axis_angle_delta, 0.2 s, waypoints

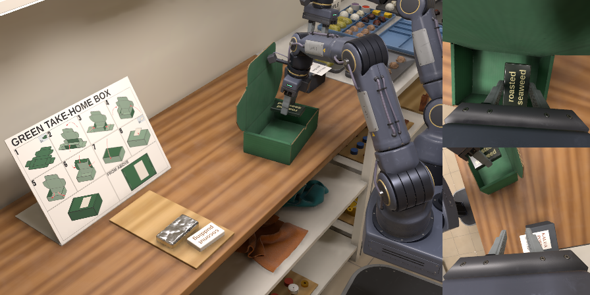R 537 -319 217, 0 21 -98, 96 -26 -6, 41. L 509 -62 107, 18 2 -98, 8 -100 0, 54. Base. Camera -158 1454 1065, 43 -71 -56, -86 -51 -1

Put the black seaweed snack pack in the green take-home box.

right position: 0.0 0.0 0.0; rotation: -1.00 -0.01 0.01 0.1
left position: 0.3 0.1 -3.9; rotation: 0.24 0.27 -0.93 0.5; gripper: 5.1
base: 0.0 0.0 0.0
